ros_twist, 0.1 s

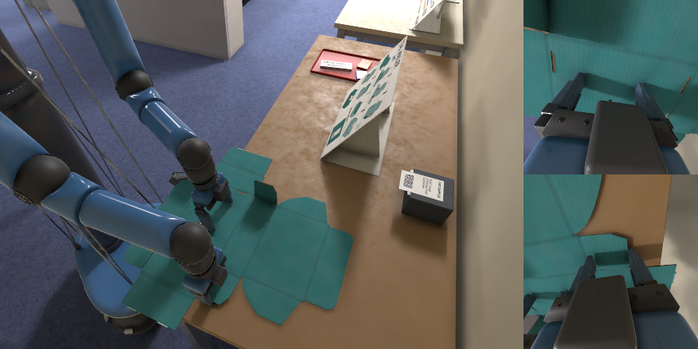R 592 -177 819, 4 6 -100, 0 -100 -6, 61. L 502 13 817, 18 0 -98, 0 -100 0, 94. Base. Camera 812 -390 1547, -26 60 -75, 92 40 0

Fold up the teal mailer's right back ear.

right_twist: {linear: {x: 0.002, y: 0.003, z: 0.036}, angular: {x: 0.00, y: 0.00, z: 0.00}}
right_gripper: {position: 0.060}
left_twist: {linear: {x: 0.000, y: 0.000, z: 0.000}, angular: {x: 0.00, y: 0.00, z: 0.00}}
left_gripper: {position: 0.094}
cmd_vel: {linear: {x: 0.000, y: 0.000}, angular: {z: 0.00}}
